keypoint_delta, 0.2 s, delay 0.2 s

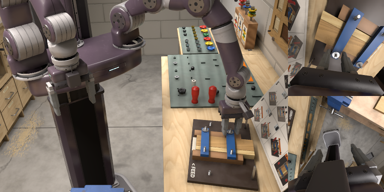R -218 468 700, 0 100 0, -85 0 -53, 94. L 286 712 850, 0 100 0, -100 0 -6, 36. Base. Camera 1630, -2 54 84, 100 4 0

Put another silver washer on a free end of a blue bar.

R500500500500500500500500500 L500493500500501500500500500 B500500500
